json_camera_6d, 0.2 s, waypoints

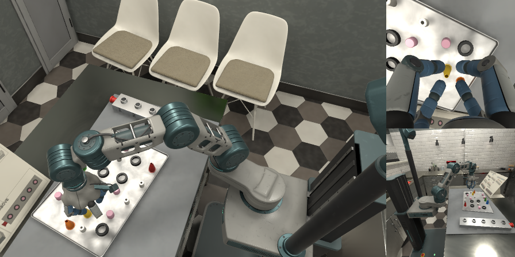R -320 239 877, -4 60 80, -74 52 -43, 33, tips 0 -26 158, 26 0 158, 0 26 158, -26 0 158. Base. Camera 993, 5 -60 -79
{"arm": {"position": [-0.320, 0.239, 0.877], "rotation": [0.672, 0.607, -0.423, -0.739, 0.517, -0.432], "gripper": 0.033, "thumb": [0.000, -0.026, 0.158], "index": [0.026, 0.000, 0.158], "middle": [0.000, 0.026, 0.158], "ring": [-0.026, 0.000, 0.158]}, "base": [0.000, 0.000, 0.000]}

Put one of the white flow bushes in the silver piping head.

{"arm": {"position": [-0.359, 0.275, 0.870], "rotation": [0.646, 0.628, -0.434, -0.761, 0.489, -0.426], "gripper": 0.033, "thumb": [0.000, -0.025, 0.158], "index": [0.026, 0.000, 0.158], "middle": [0.000, 0.026, 0.158], "ring": [-0.026, 0.000, 0.158]}, "base": [0.000, 0.000, 0.000]}
